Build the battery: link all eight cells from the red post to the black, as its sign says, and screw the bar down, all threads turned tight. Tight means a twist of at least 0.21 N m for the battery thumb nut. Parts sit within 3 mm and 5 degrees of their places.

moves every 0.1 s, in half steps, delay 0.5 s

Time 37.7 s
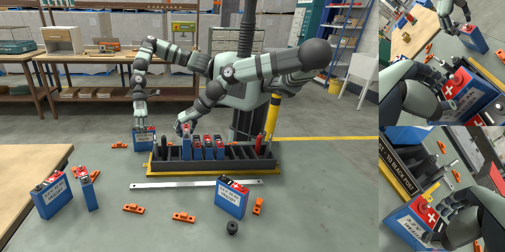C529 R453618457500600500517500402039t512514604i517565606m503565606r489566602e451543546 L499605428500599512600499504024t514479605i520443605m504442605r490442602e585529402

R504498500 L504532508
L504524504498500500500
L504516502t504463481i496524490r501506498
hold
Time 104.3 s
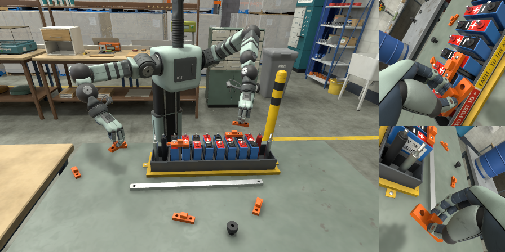C529 R438609419500600500581500442009t512528604i520549605m505550605r492535548e385568486 L557603453501600499520501598009t513473605i520451605m506451606r492466548e578529541

R590510539502552498500e616378471 L506520494
R576528533500544496500e624394485 L504508504
R550544524500532498500e608434489 L500502506
R528546516500520498500e576474485
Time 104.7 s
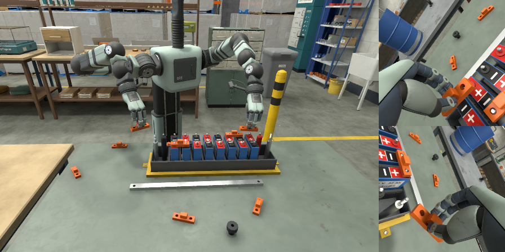C529 R459595428499600499550500413009t512528604i520549605m505550605r492535548e391552481 L558599429500600501500499600009t513473605i520451605m506451606r491465547e559538524

R510532506
R500516502
hold
hold
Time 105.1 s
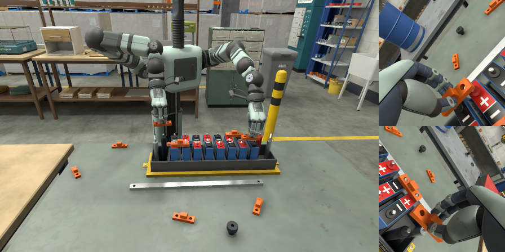C529 R478597436499600500515500401009t512528604i520549605m505550605r492535548e415527475 L560604425500600500496500600009t513473605i520451605m506451606r491464547e556544521

hold
hold
Lt502482493m498510495
R500498502500502500500
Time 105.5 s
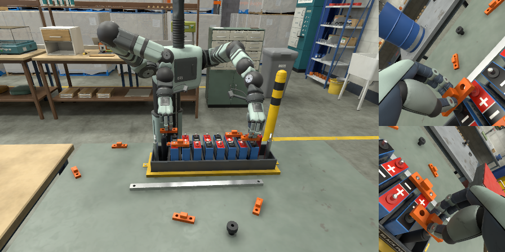C529 R482605437500600500506500400009t512528604i520549605m505550605r492535548e425524473 L559605425501600500497500600009t513473605i520451605m506451606r491464547e556544521

R500500502
R500500502 L500498508
hold
hold
